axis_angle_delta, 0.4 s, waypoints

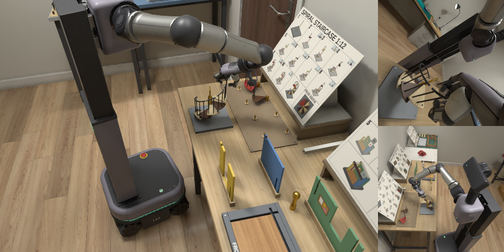R 342 -338 172, 0 25 -97, -70 69 18, 12, tips 14 22 90, 14 57 92, 6 37 59, -9 35 53. Base. Camera -174 -1185 856, 29 69 -67, 90 -43 -5

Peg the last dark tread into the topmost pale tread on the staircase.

position: -0.1 0.2 3.4; rotation: -0.02 0.00 1.00 7.4; gripper: 1.3; thumb: 0.0 0.0 0.0; index: 0.0 0.0 0.0; middle: -0.1 0.0 0.3; ring: 0.1 -0.1 0.3
base: 0.0 0.0 0.0
